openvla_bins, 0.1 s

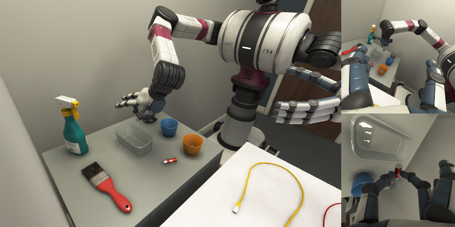R -111 8 657, -46 49 74, -82 -55 -14, 10, tips 0 -16 145, 23 90 138, 0 12 146, -23 91 138. L 278 -55 409, -83 -25 50, 50 -73 46, 126, tips 0 76 145, 23 -74 147, 0 -74 147, -23 -74 147. Camera 480, 6 -85 -52

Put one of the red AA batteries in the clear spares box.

119 133 129 123 134 138 0 128 128 128 128 128 128 128 128 128 128 128 128 128 128 128 128 128 128 255 128 128 128 128 128 128 128 128 128 128 128 128
